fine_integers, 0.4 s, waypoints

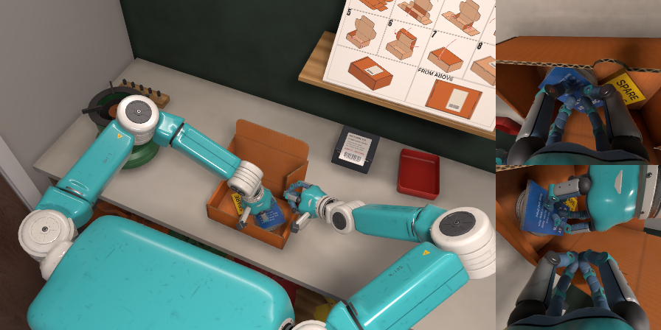R 461 -99 992, 37 76 -53, 73 11 67, 3, tips 0 -9 122, 7 0 121, 0 8 122, -7 0 122. L 429 -34 909, 24 -16 -96, -64 72 -28, 11, tips 0 12 122, 14 0 123, 0 -13 123, -13 0 123. Base. Camera -163 -227 1945, 56 23 -80, 39 -92 1
46077,-9882,99226,-14068,-22616,-14722,295,0,-863,12221,732,0,12136,0,772,12199,-724,0,12216,42916,-3436,90855,-10594,27554,-3527,1118,0,1159,12164,1435,0,12316,0,-1299,12325,-1332,0,12292,0,0,0

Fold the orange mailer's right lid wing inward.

50820,-7309,99006,-17817,-22547,-16028,0,0,-747,12153,524,0,12035,0,467,12062,-459,0,12039,42787,-3085,89711,-10612,27619,-3396,3275,0,3333,12859,2231,0,12609,0,-1254,12325,-1338,0,12299,6,0,0
